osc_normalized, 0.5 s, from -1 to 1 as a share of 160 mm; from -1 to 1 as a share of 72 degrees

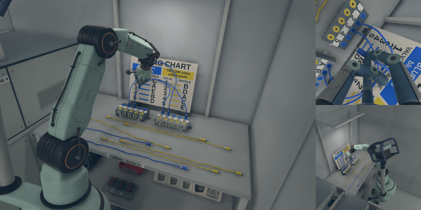R 601 -29 223, 40 35 -85, 89 9 46, 13, tips 0 27 100, 7 0 142, -8 1 142. Base. Camera -447 -423 712, 84 22 -49, 28 -96 4

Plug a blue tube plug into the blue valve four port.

[0.022, 0.039, -0.408, -0.016, -0.260, 0.004, 0.87, 0.000, 0.000, 0.000, 0.000, 0.000, 0.000, 0.000, 0.000, 0.000, 0.000, 0.000, 0.000]
